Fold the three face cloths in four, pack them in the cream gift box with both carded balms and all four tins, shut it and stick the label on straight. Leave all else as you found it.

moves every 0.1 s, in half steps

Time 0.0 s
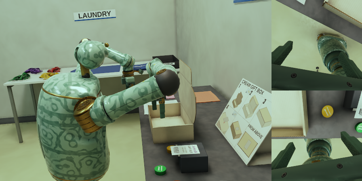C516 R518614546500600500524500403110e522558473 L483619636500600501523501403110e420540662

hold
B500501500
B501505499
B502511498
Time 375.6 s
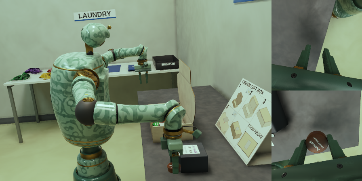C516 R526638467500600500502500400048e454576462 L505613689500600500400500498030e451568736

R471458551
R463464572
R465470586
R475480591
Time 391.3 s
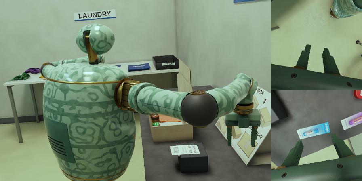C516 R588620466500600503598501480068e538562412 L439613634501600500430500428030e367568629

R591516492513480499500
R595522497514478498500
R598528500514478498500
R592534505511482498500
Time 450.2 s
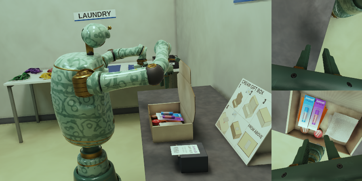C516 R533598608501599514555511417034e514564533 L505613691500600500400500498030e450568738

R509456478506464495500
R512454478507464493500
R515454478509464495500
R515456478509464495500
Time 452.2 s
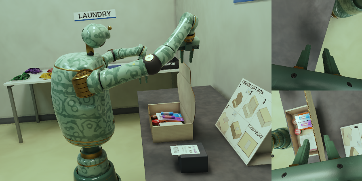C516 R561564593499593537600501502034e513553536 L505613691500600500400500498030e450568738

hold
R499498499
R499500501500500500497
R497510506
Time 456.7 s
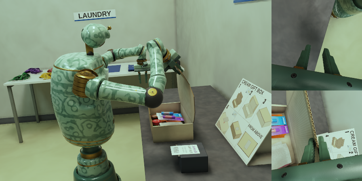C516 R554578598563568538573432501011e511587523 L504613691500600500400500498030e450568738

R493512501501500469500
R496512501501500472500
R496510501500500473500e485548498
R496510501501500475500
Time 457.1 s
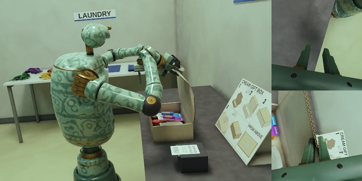C516 R553579598575553538557418501010e509596521 L504613691500600500400500498030e450568738

R496510501501500477500
R497510503501498477500
R499510501499498479500
R499510501501500480500
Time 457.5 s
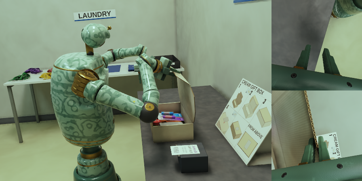C516 R552581598583541539544410501010e506602520 L504613691500600500400500498030e450568737

hold
R501506501499500496500
R501504501499500499500
hold
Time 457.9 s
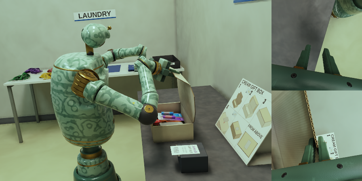C516 R551581598584537539540409501009e504604519 L504613691500600500400500498030e450568737

hold
hold
R504508502500500492500
R504512502499500484500
R501514501501500480500
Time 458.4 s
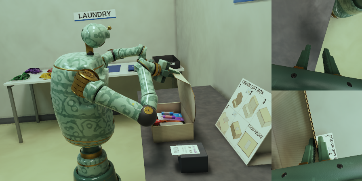C516 R552582598586533539535406501009e503606518 L504613691500600500400500498030e450568738

R501514501501500477500
R501516501500500476500
R501516501500500473500
R499516501501500472500
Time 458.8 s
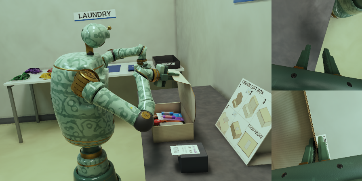C516 R551584598591517539518402500008e499611514 L504613691500600500400500498030e450568738

R499516501501500472500
R500514500501500472500
R503514500500500473500
R503512500501500483500
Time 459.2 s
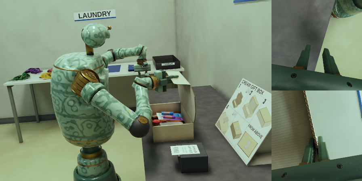C516 R551586598592497539497400500008e494615510 L504613691500600500400500498030e450568738

hold
hold
R500500500500500500500
hold
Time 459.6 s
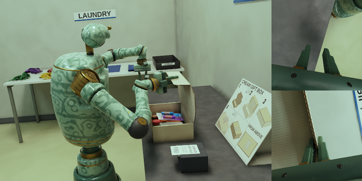C516 R550586598592494539494400499008e494615509 L504613691500600500400500498030e450568738

hold
hold
hold
R501506499500500492500
R501510499501500483500
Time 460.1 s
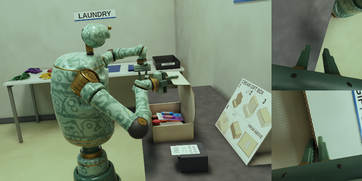C516 R550586598592492539492400499008e493616509 L504613691500600500400500498030e450568738

R501514499499500479500
R501514499500500476500
R503514497501500472500
R504516499501502469500
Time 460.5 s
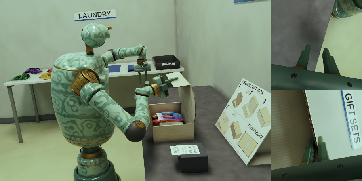C516 R550588598589476539475403499008e490618507 L504613691500600500400500498030e450568738

R504512499501502475500
R501508499499500487500
R501504499
hold
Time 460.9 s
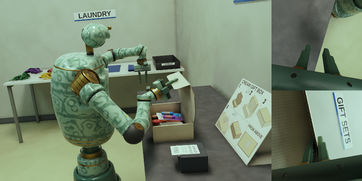C516 R550589598586466539464407499008e488620507 L504613691500600500400500498030e450568737

R500500500
hold
hold
hold
hold
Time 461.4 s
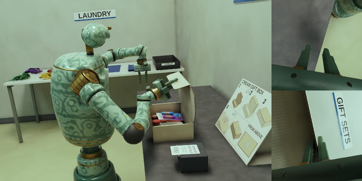C516 R550589598586466539464407500008e488620507 L504613691500600500400500498030e450568737

R504506499502500490500
R504510499501500480500
R506514497501500475500
R506514497501500475500
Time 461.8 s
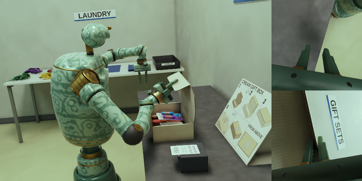C516 R551590598580454539451413499008e487621507 L504613691500600500400500498030e450568738

R504512499501500475500
R504510499501500477500
R503508500501500486500
R503506500
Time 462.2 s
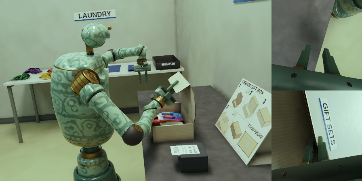C516 R551592598574444538440420498008e487622508 L504613691500600500400500498030e450568738

R501504499499500499500
hold
hold
hold
R501504499500500511506
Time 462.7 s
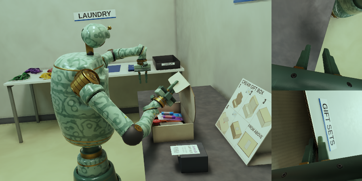C516 R551592598573444539440420499008e487622508 L504613691500600500400500498030e450568738

R501502499501500521514
R499500499500500527500e499496493
R497500497499500531509
R493496495499500534500
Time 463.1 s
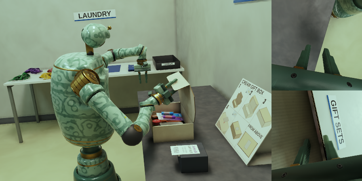C516 R551592598582459539455410499032e486622507 L504613691500600500400500498030e450568738

R490494495498500537508
R486494497498500537500
R486492497499500534506
R485490495499500528500
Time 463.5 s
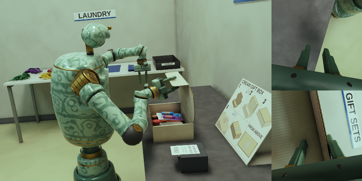C516 R549590597590481539480402500046e487621507 L504613691500600500400500498030e450568737

R485490495500500524500
R490494498501500516500
hold
hold
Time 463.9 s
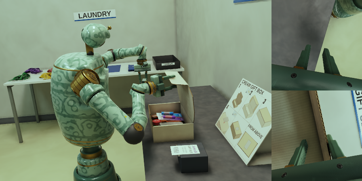C516 R547589597592492539492400499046e488621508 L504613691500600500400500498030e450568737

hold
hold
R496494498498500510500
R493488498498500521500e519490515
R492482500499500528500e524488524
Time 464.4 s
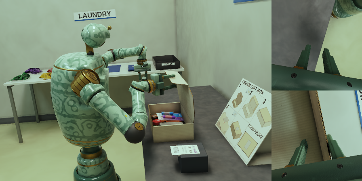C516 R546588597592499539499400500046e490620510 L505613691500600500400500498030e450568738

R490480498499500531500e526490534
R489478497499500534500e529488544
R490476495500500538500e533486551
R490474493498500540500
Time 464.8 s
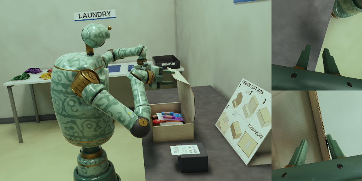C516 R544583596589522539524403500046e496617518 L504613691500600500400500498030e450568738

R488472490498500537497
R481470485497500530500
R475470479498500524497
R471470475498500518500
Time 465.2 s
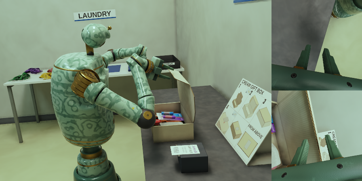C516 R540577593582542539545411501040e503611526 L505613691500600500400500498030e450568738

R473472473499500514500e525440471
R482484481500502508500e517452471
Re506478486
hold
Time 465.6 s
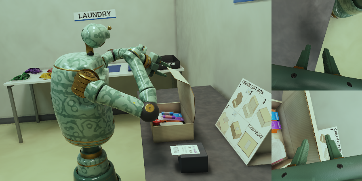C516 R537574589579547538551414501040e506602522 L504613691500600500400500498030e450568738

R499500501
hold
B499500500
B491500499
